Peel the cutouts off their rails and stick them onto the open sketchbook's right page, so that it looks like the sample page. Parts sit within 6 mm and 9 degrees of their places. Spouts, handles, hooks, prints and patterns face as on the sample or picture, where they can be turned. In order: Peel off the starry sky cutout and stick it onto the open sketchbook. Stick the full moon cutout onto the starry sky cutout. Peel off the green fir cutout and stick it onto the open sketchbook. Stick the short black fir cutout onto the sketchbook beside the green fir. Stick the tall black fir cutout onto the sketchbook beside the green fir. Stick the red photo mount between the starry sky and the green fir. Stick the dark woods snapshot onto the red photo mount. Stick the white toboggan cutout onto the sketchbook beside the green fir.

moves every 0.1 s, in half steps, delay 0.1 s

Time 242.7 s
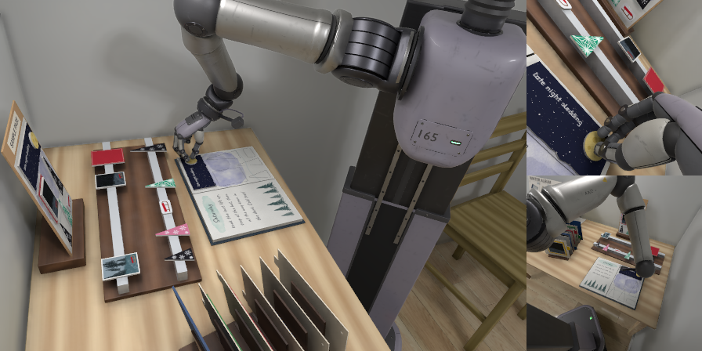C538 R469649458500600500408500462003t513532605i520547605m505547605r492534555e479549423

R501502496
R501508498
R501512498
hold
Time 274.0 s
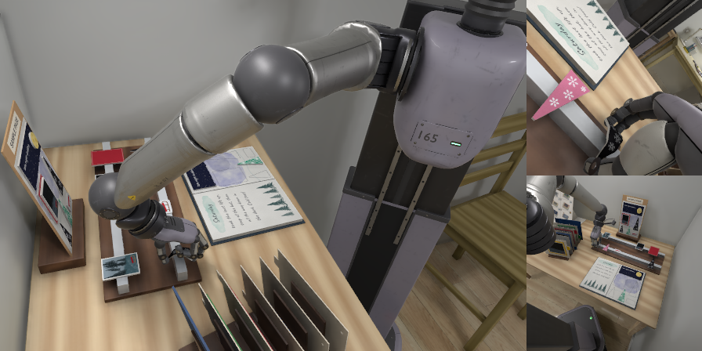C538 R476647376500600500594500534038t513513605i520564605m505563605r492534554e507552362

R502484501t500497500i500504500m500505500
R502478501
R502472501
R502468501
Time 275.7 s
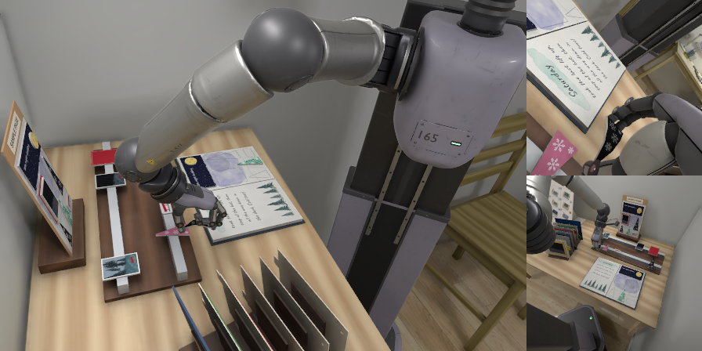C538 R483639392500600500594500535046t513510605i520568605m505568605r492534555e509542363

R569498635500496500500
R570496633e466486534
R569498635502496501500e458490540
R570498633
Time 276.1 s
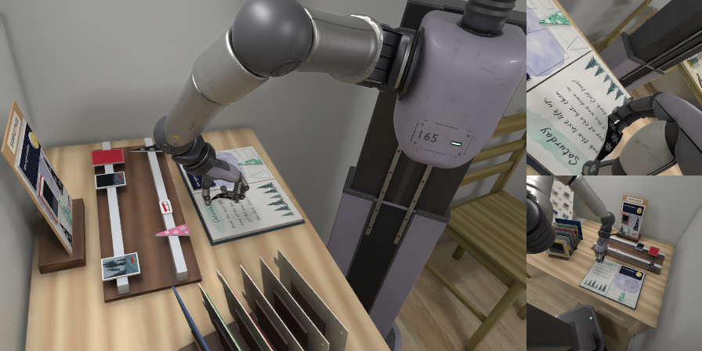C538 R494639412500600499593500537046t513510605i520568605m505568605r492534555e506539366

R570498633
R570498633500496500500
R570500631
R566510625
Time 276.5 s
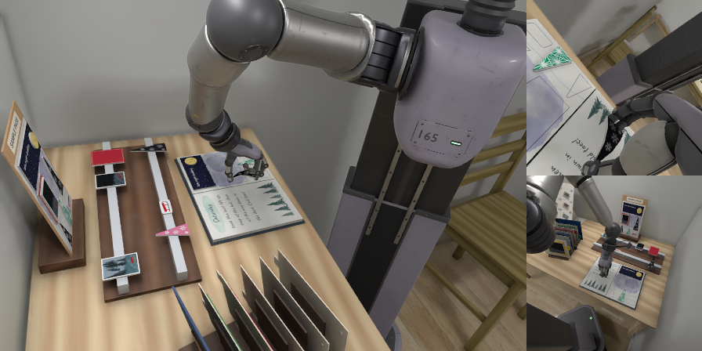C538 R504639433500600499592500538046t513510605i520568605m505568605r492534555e497538375

R559522611502496499500
R545534580
R528538549e462532562
R515528523e478522542
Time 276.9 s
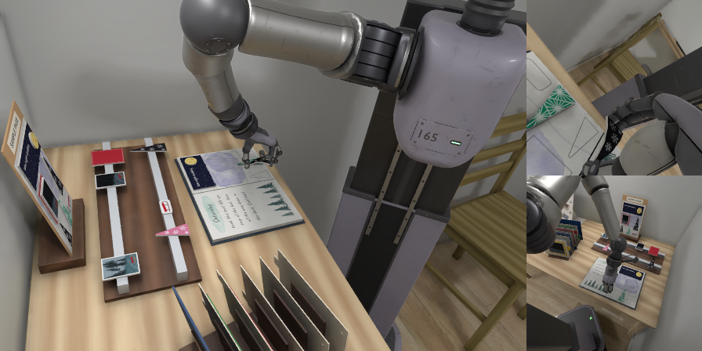C538 R512643449501600499592500540046t513510605i520568605m505568605r492534555e488542388

R506516508e490512522
Re496504507
hold
hold
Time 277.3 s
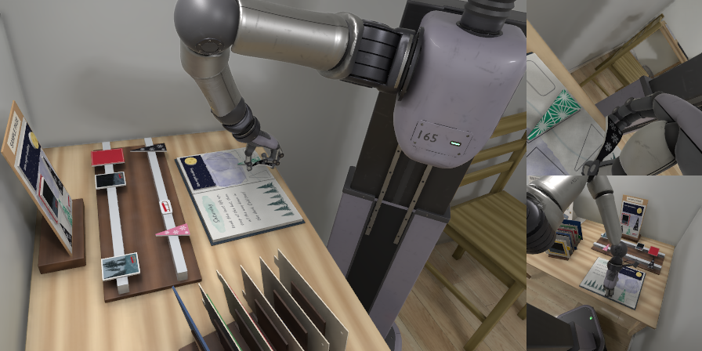C538 R513646451501600500592499540046t513510605i520568605m505568605r492534555e485545393

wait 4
R501498498
hold
hold
hold
R502504499
R503510497499500502500
R503518497
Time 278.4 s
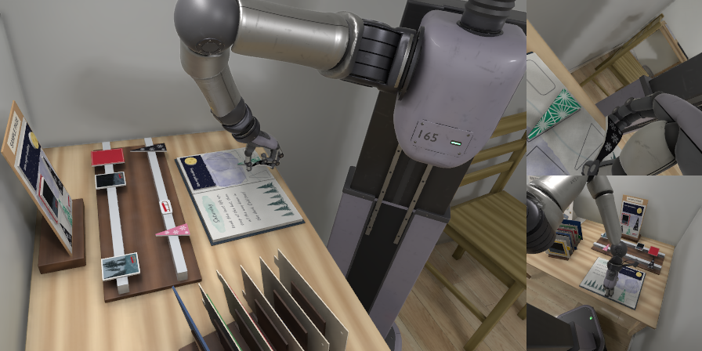C538 R513646451501600500592499540046t513510605i520568605m505568605r492534555e485545393

R501524498
R501522498
R501518498
hold
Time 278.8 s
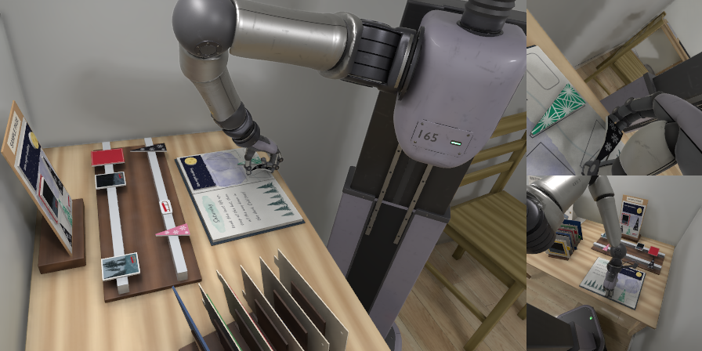C538 R513649450500600500592500540046t513510605i520568605m505568605r492534555e484547394

hold
hold
hold
Rt500496500i500504500m500504500
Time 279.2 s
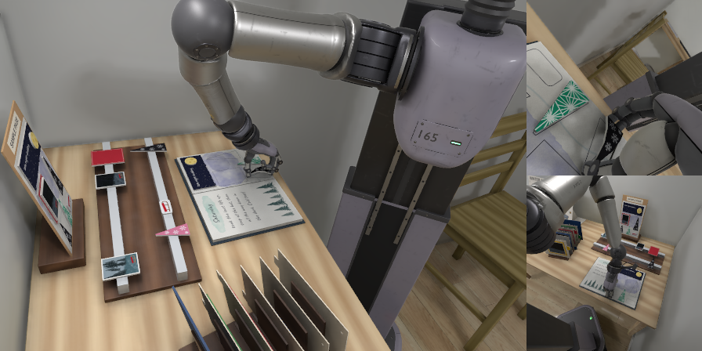C538 R513651450500600500592500540046t513510605i520568605m505568605r492534555e483547395

Rt500493500i500507500m500507500
hold
Rm500504500
hold
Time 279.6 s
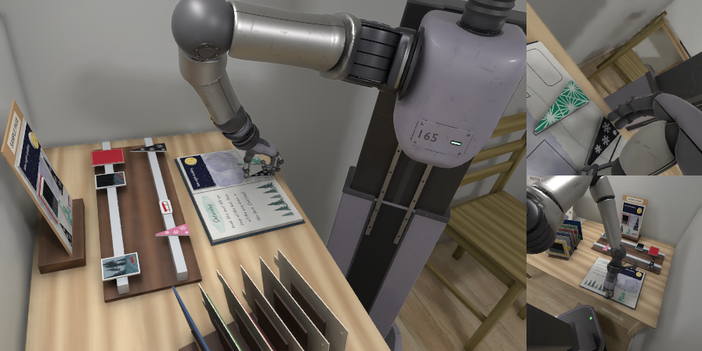C538 R513651450500600500592500540058t513504605i520575605m505575605r492534555e483547395

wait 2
R502496501
R502492501
R502486501
R502484499
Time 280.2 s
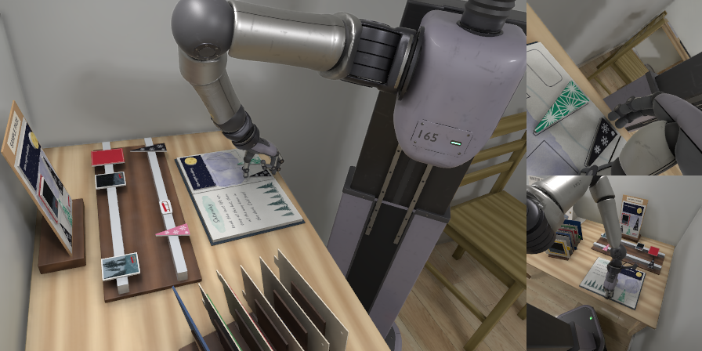C538 R513650450500600500592500540060t513503605i520575605m505576605r492534555e484547395

hold
hold
hold
hold
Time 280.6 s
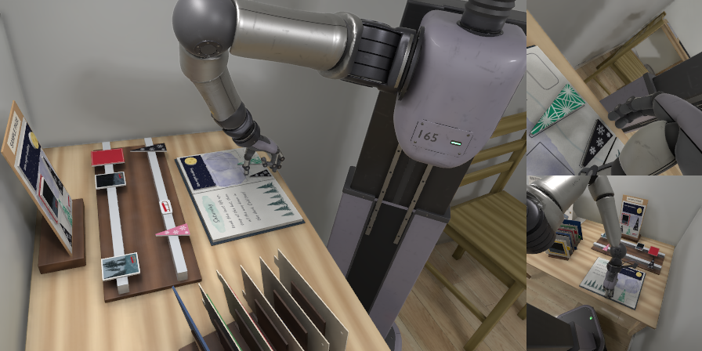C538 R513649450500600500592500540060t513503605i520575605m505576605r492534555e484546394

Rt500503500i500496500m500496500
Rm500495500
Rt500503500i500496500m500495500
Rt500503500i500495500m500495500
Rt500503500m500495500
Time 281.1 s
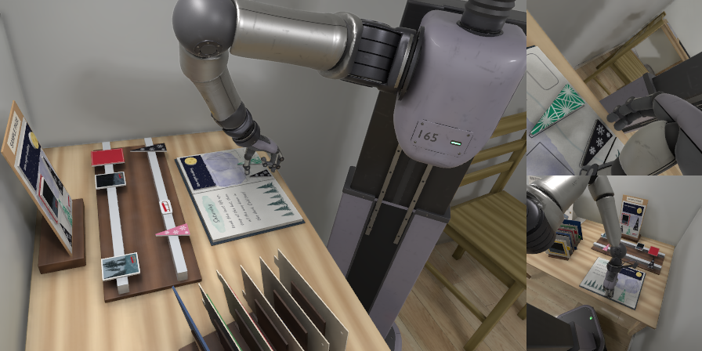C538 R513648450500600500592500540053t513506605i520571605m505571605r492534555e484546394

Rt500503500i500495500m500495500
Rt500503500i500495500m500495500
Rt500503500i500495500m500495500
Rt500504500i500495500m500495500
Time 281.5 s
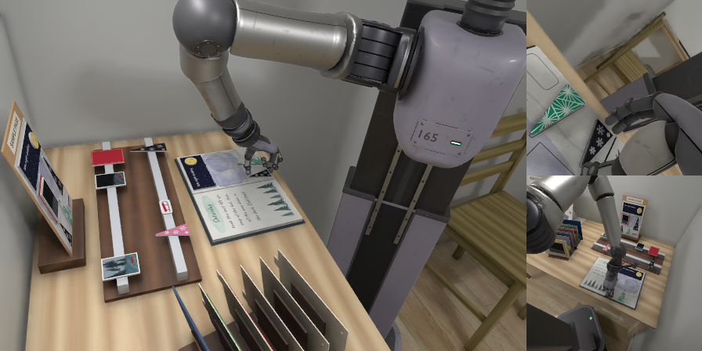C538 R513648450500600500592500540044t513509605i520566605m505565605r492534555e484546394

Rt500504500i500495500m500495500
Rt500504500i500495500m500495500
Rt500505500i500495500m500495500
Rt500505500i500494500m500495500
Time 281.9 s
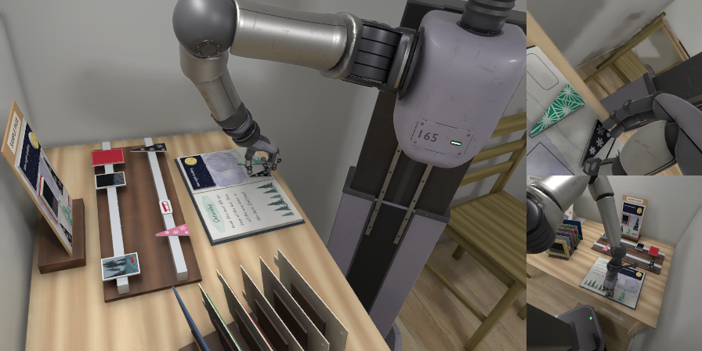C538 R513648450500600500592500540033t513513605i520559605m505559605r492534555e484546394

Rt500506500i500494500m500495500
Rt500506500i500494500m500495500
Rt499506500i500494500m500495500
Rt499506500i500495500m500495500
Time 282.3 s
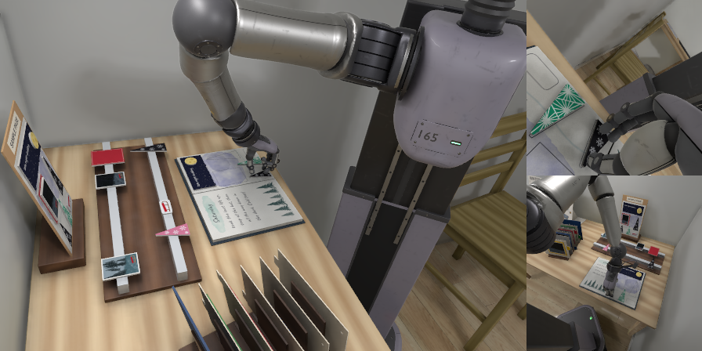C538 R513648450500600500592500540021t513520605i520552606m505553605r492534555e484546394

Rt500506500
Rt500506500
Rt500503500
Rt500506498i500497499m500497499
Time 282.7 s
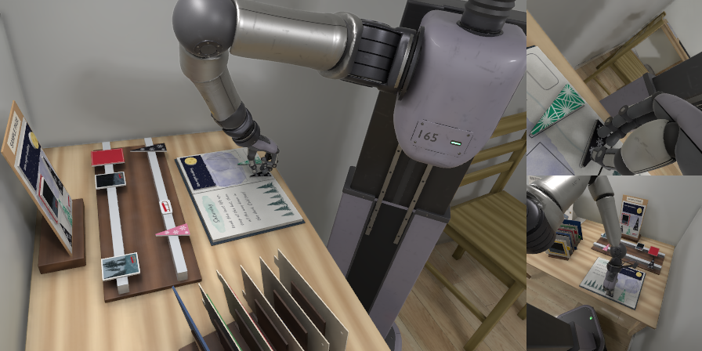C538 R513648450500600500592500540009t513527605i520548606m505548605r492534555e484546394

R502500501t500503500i500500499m500499500
R504500501t500502500i500501500
Rm500501500
R506500502m500501500
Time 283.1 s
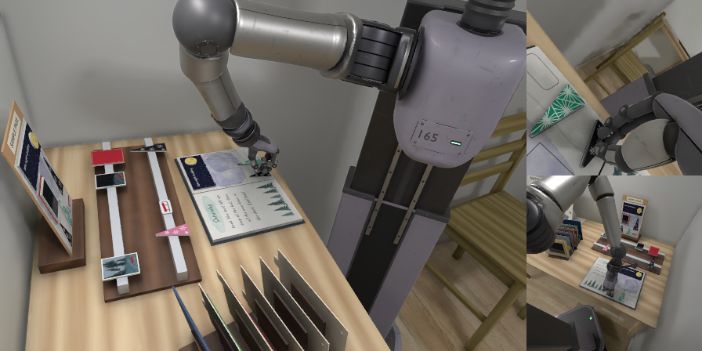C538 R513649450500600500592500540004t513531605i520547605m505547605r492534555e484546394

hold
hold
R504500499
R504500499
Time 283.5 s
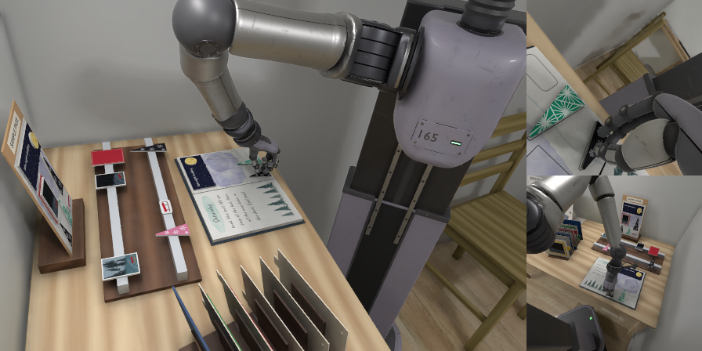C538 R514649451500600500592500540005t513531605i520548605m505548605r492534555e484546395

R506500502
R506500502
hold
R504500501
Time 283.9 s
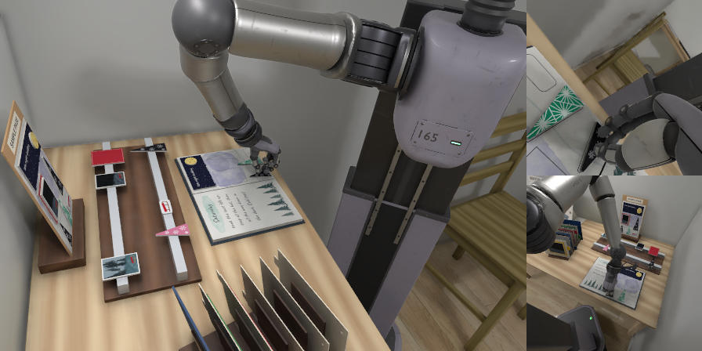C538 R514649451500600500592500540005t513531605i520548605m505548605r492534555e484546395

R504500499
R506500500
hold
R506500502
hold
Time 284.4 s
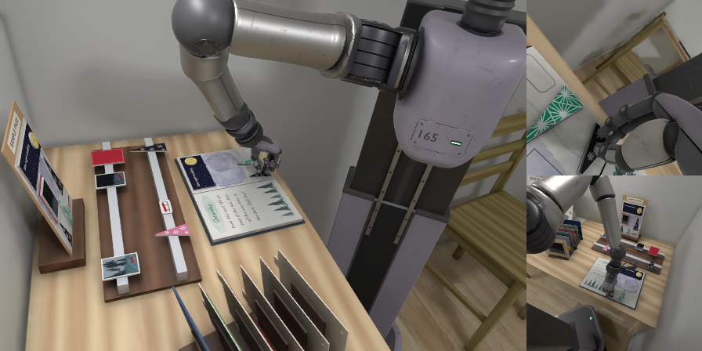C538 R515649451500600500592500540005t513531605i520548605m505548605r492534555e483546396

R504500501
R504500501
R504502499
R502506499
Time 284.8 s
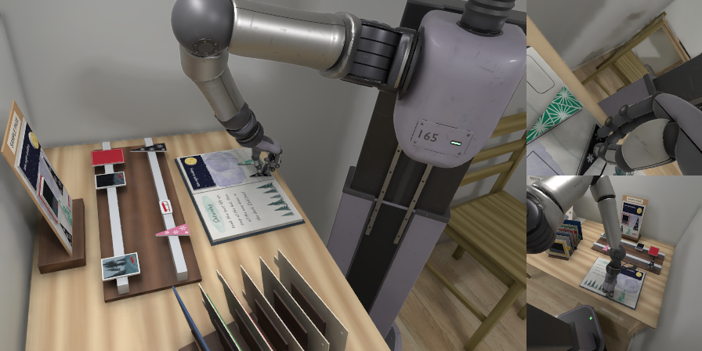C538 R515649451500600500592500540005t513531605i520548605m505548605r492534555e483546396

R502512499
hold
hold
R500500500
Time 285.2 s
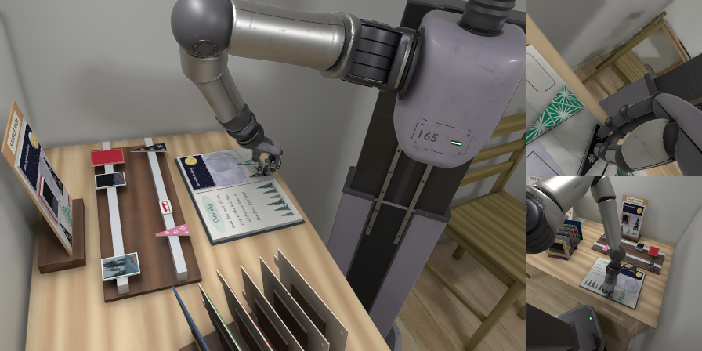C538 R515650451500600500592500540005t513531605i520548605m505548605r492534555e483547397

R498492499
R486490492
R473490486
R473496486
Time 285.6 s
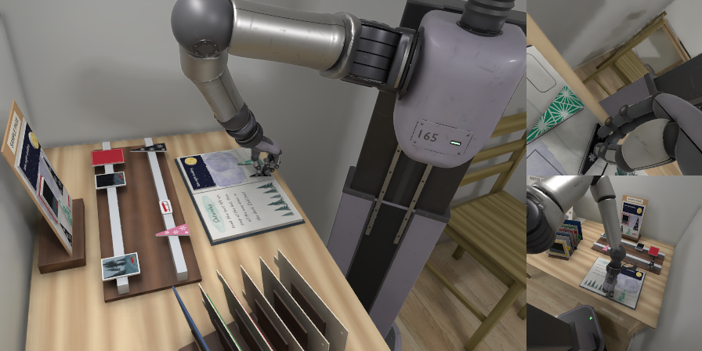C538 R514649451500600500592500540005t513531605i520548605m505548605r492534555e483547396

R482502491
R493508496
R499512498
hold
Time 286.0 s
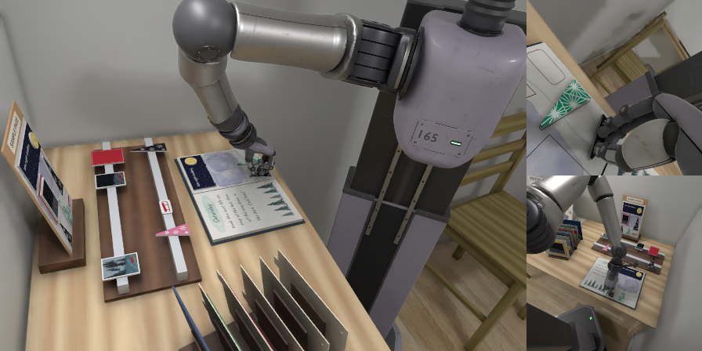C538 R511650450500600500592500540005t513531605i520548605m505548605r492534555e484547393

hold
R502500499
R502492499
R502488499
R502484501
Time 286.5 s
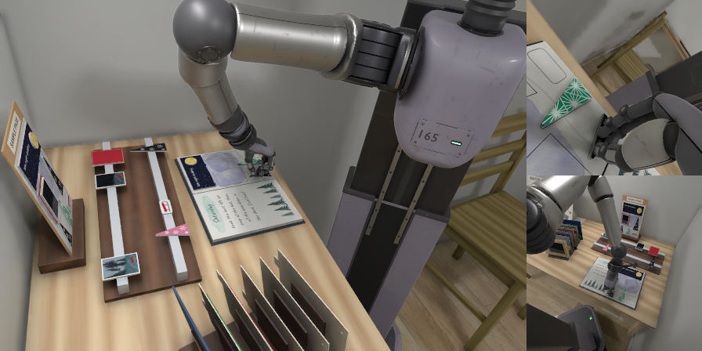C538 R511650449500600500592500540004t513531605i520548605m505548605r492534555e484547393

hold
hold
hold
hold
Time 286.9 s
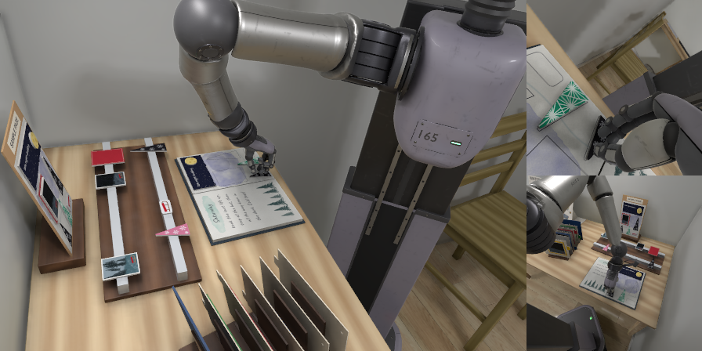C538 R511648450500600500592500540004t513531605i520548605m505548605r492534555e485546392

R495478503t500496500i500504500m500504500
R483460510500502500500t500488500i500512500m500513500
R453446529t500480500i500518500m500518500
R423448548500504500500t500475500i500524500m500520501
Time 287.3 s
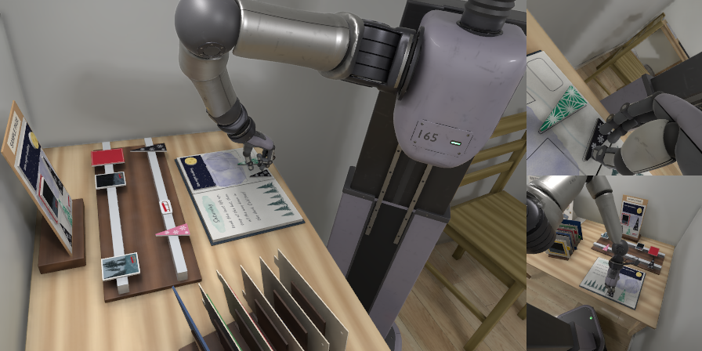C538 R510645450500600500592500540019t513524605i520555605m505555605r492534555e485545391

R396460563t500473500i500527500m500527500e489512518
R382476568500504500500t500479499i500521499m500525500e479526538
R371486563t500485498m500517499e477532546
R365494548502504501500i500506498e476540550
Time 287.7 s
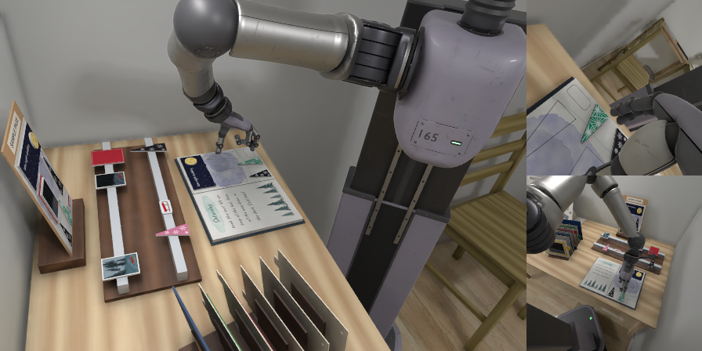C538 R494639459500600499593500538079t513494605i520585605m505586606r492534555e485546393

R359496532
R355496515
R354498498499504502500i500501500
R354498488e486554546
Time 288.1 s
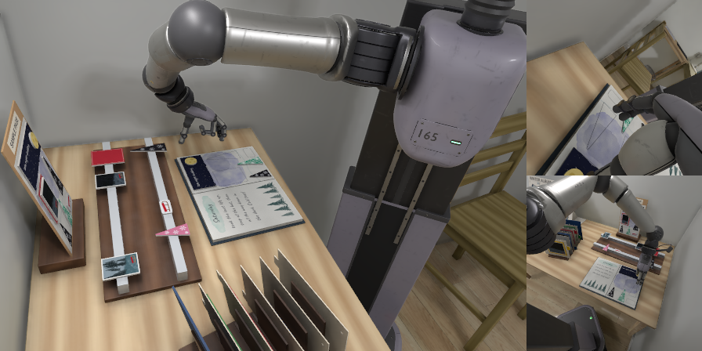C538 R472639465500600500593500536081t512490603i520589604m505590605r492534555e481552400

R359498477499504502500
R369498473e492562554
R396496472e493556548
R423496477
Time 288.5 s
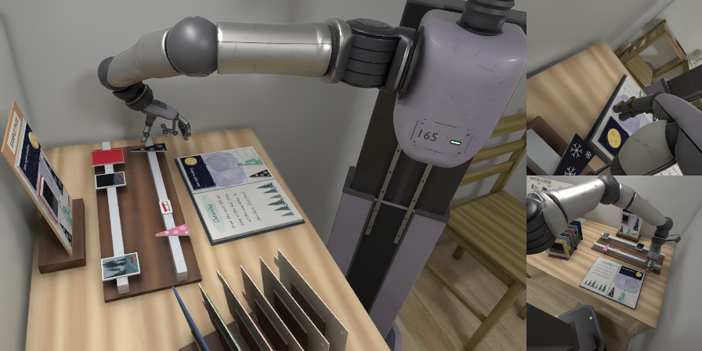C538 R451639462500600500594500534081t512489603i520589604m505590605r492534555e479560407

R456496486499500502500
hold
hold
hold
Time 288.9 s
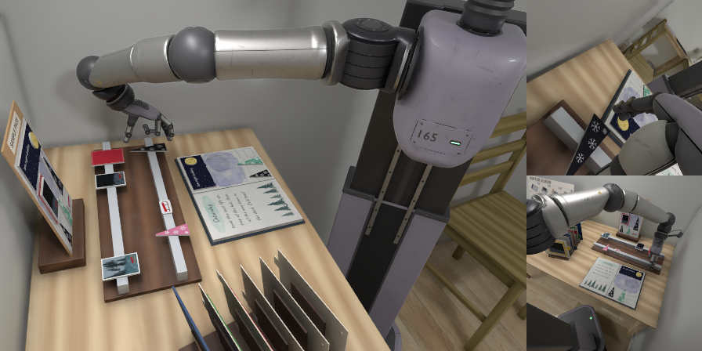C538 R443639460500600500594500534081t512489603i520589604m505590605r492534555e479565412

R501498498
hold
Rt500499500i498507497m498508499
Ri499509496
Rm498508498
Ri500504498
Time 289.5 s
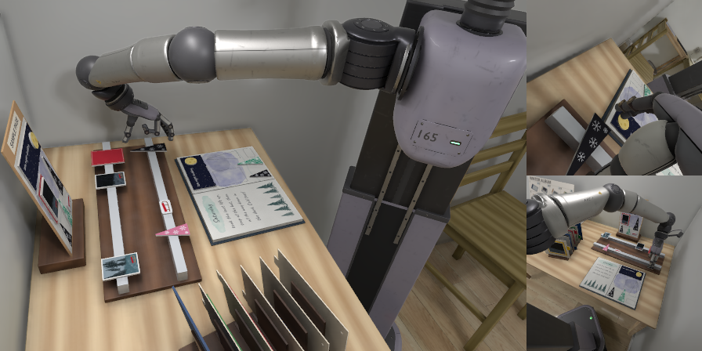C538 R443639460500600500594500534081t512488603i519595602m504596605r492534555e479565412

hold
Rm500501500
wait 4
R502506499
R501514498
R501524498
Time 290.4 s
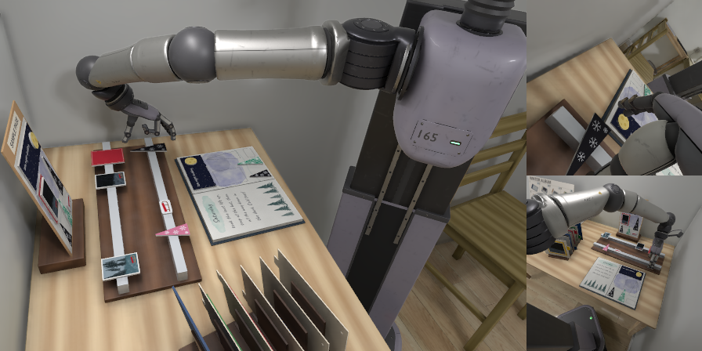C538 R443639459500600500594500534081t512488603i519599600m503600603r492534555e479565412

R501532498
R501536498
R502536499
R502530499
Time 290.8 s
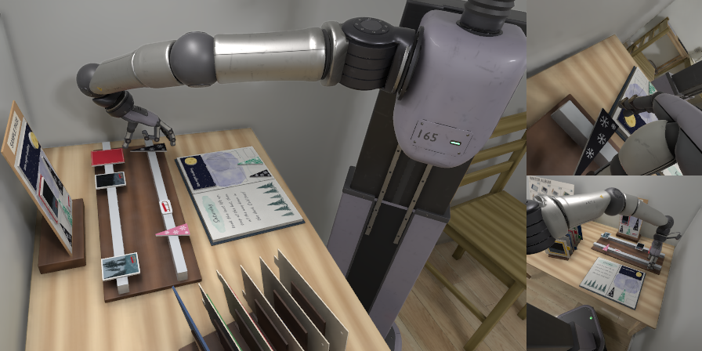C538 R443644459500600500594500534081t512488603i519599600m503600603r492534555e479569414

R502522499e504528509
hold
hold
hold
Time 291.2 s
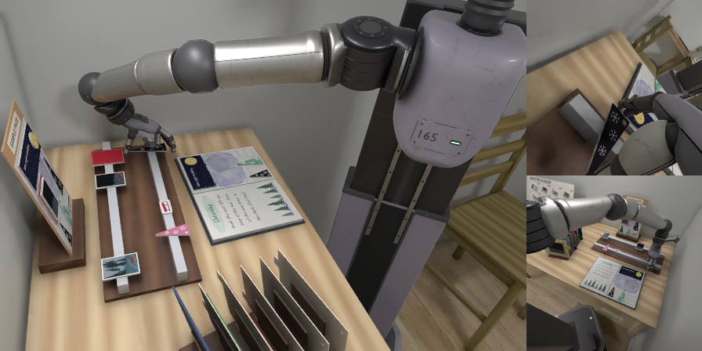C538 R442648459500600500594500534081t512488603i519599600m503600603r492534555e480572416

hold
R502498499
hold
Rt500505502i501487506m502486502
Rt500506502i501489505m502488502r500500499
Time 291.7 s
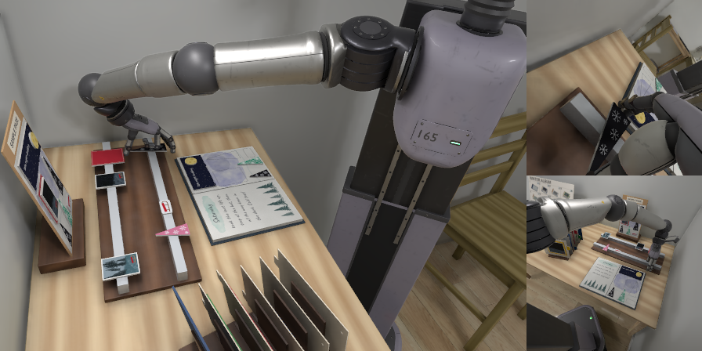C538 R442648459500600500594500534081t512488603i519598600m503599604r492534555e480573416

Rt500504501i501490504m502490501r500499500
Rt500504501i500497501m501498500
Rt500504501i500497501m500497500r500500499
Ri500497501r500500498
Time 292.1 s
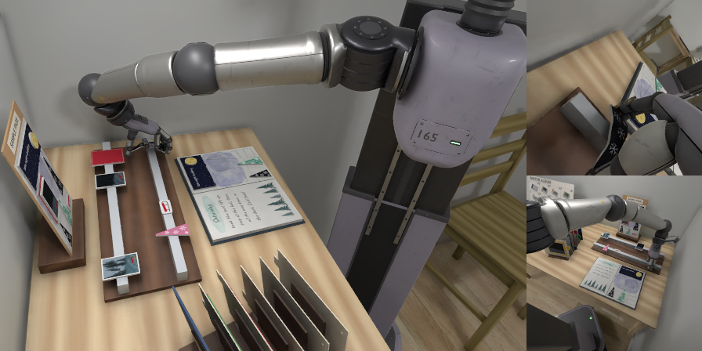C538 R442648459500600500594500534081t512494604i520587605m506587605r492533555e480573416

hold
Rr500501498
hold
hold
